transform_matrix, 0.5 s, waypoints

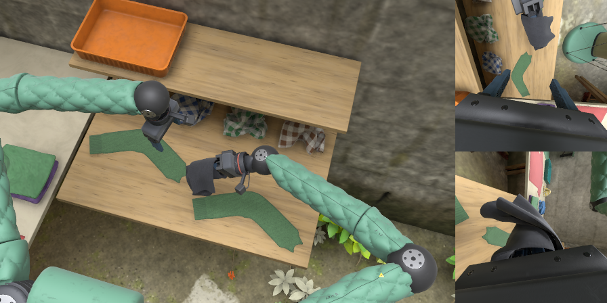R 627 -51 252, -24 90 -37, -27 30 91, 5. L 627 37 433, 11 -6 -99, -97 23 -12, 82. Base. Camera -19 -317 1705, 45 12 -89, 28 -96 1
right matrix: -0.930 -0.274 -0.244 0.627 -0.324 0.304 0.896 -0.051 -0.171 0.912 -0.372 0.252; gripper: 0.005
left matrix: -0.234 -0.966 0.110 0.627 -0.972 0.229 -0.061 0.037 0.034 -0.122 -0.992 0.433; gripper: 0.082
base: 0.000 0.000 0.000

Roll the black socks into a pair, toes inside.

right matrix: -0.929 -0.276 -0.246 0.628 -0.328 0.306 0.894 -0.051 -0.172 0.911 -0.375 0.252; gripper: 0.000
left matrix: 0.000 -0.940 0.342 0.581 -0.987 -0.054 -0.150 0.009 0.159 -0.337 -0.928 0.378; gripper: 0.087
